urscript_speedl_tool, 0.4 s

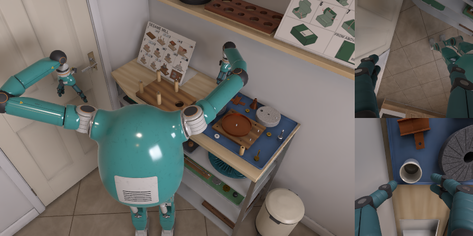R 289 1093 1353, 0 100 0, -62 -1 -79, 64, tips 0 -41 145, 12 39 146, -12 39 146. L -539 959 1061, 1 100 0, 93 -1 -37, 126, tips 0 75 145, 12 -74 147, -12 -74 147. Base. Camera 1198, 0 73 69, 100 0 0

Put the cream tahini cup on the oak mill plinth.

speedl(in_tool([0.021, -0.014, 0.020, -0.01, -0.01, 0.13]), a=5) # right
rq_move(125) # right
set_thumb([0.000, 0.000, 0.000]) # right
set_index([0.000, 0.000, 0.000]) # right
set_middle([0.000, 0.000, 0.000]) # right
speedl(in_tool([0.000, 0.000, 0.000, 0.00, 0.00, 0.00]), a=5) # left
rq_move(0) # left
set_thumb([0.000, 0.000, 0.000]) # left
set_index([0.000, 0.000, 0.000]) # left
set_middle([0.000, 0.000, 0.000]) # left
set_base([0.000, 0.000, 0.000])
